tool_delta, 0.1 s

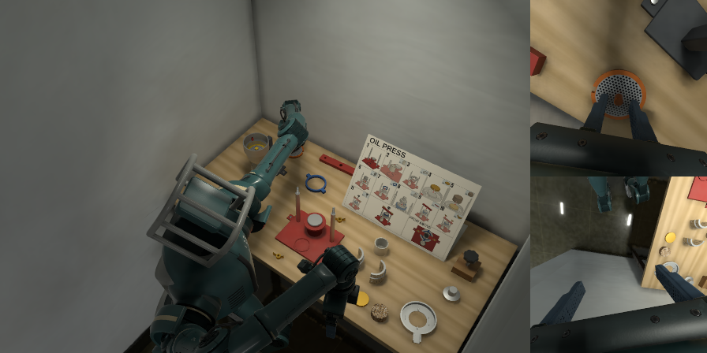R 98 1104 545, 0 100 0, 30 0 95, 110. L 23 1495 1495, 1 100 1, -97 1 25, 34. Base. Camera 2307, -5 75 66, 100 6 0

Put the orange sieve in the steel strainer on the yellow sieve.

R500500500 L500500510500499500500 B500500500
